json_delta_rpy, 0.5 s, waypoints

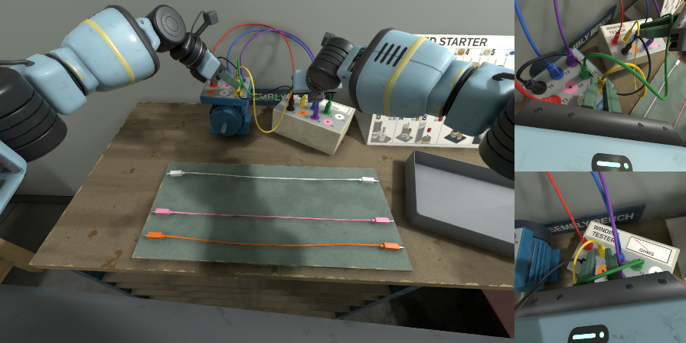R 761 -81 999, 70 8 -71, 13 -99 1, 18. L 740 124 1033, 37 -59 -71, -84 -54 1, 11. Base. Camera 170 7 1348, 63 6 -77, 9 -100 0

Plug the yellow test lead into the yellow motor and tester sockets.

{"right": {"position": {"x": -97.8, "y": -4.5, "z": 16.0}, "rotation": {"roll": 0.6, "pitch": -2.1, "yaw": 1.0}}, "left": {"position": {"x": 0.0, "y": 0.3, "z": 0.3}, "rotation": {"roll": 0.0, "pitch": -0.1, "yaw": 0.1}, "grip": 0.00}, "base": {"forward": -0.1, "left": -0.1, "turn_left": 0.0}}
